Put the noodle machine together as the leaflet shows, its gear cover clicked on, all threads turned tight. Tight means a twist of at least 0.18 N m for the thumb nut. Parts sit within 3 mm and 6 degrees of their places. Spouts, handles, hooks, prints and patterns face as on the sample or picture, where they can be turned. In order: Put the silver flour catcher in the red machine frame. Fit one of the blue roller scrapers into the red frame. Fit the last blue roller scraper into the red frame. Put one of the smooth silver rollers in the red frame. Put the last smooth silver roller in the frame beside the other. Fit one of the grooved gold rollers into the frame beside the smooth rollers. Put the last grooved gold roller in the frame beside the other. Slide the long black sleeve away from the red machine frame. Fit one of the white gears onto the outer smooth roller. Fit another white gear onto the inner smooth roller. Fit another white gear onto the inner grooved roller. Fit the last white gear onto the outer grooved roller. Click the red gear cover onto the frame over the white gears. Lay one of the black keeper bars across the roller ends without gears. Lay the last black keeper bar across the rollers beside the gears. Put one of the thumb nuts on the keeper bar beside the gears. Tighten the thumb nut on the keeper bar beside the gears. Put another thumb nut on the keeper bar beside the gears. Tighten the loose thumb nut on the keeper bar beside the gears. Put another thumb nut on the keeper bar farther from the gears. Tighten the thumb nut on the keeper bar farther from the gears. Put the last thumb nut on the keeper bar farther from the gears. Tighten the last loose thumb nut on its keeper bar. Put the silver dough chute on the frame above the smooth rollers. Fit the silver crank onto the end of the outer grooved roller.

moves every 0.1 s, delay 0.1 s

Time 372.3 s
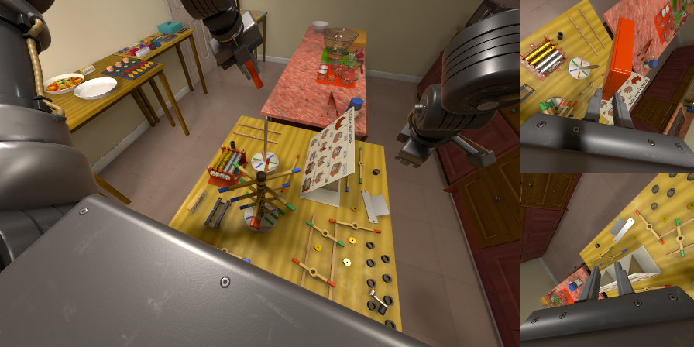C554 R603585326542586527440549437026e611493273 L499556380533583545586454521020e416500338 E522554

L493507495498498497500
L489517494494497494500
L484530496490495492500
L482536498487494490500
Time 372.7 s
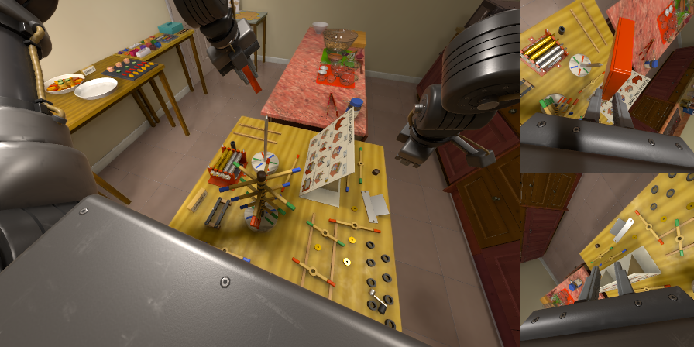C554 R603585327542586528440550438026e612493275 L496561380537584541582450527020e411506341 E522554

L479542497485492489500
L478542495485492489500
L477542493485492490500e467535495
L477541492484492490500e468533492
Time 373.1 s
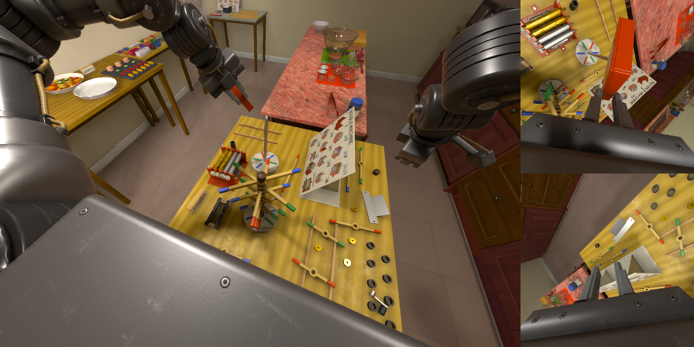C554 R603585327542586527440549437026e612493274 L488578377545585528571447546020e398520339 E522554

L478542492483492491500
L478543494483492491500
L478543495483492492500
L477542495483492492500
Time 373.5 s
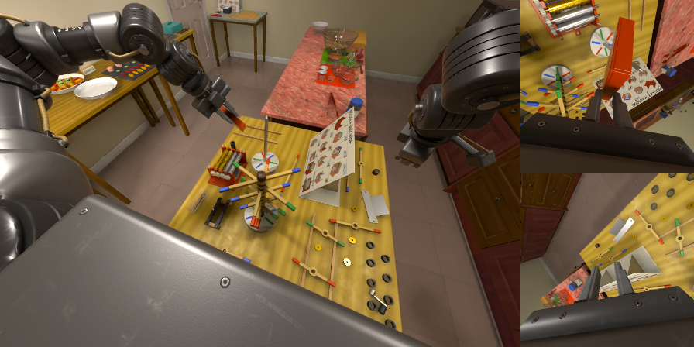C554 R603585327542586527440550437026e612493274 L479594375553584514559452565020e388532336 E522554

L477541494482492493500
L477541494482492494500
L478542494482492495500
L479542494482493495500e493516496
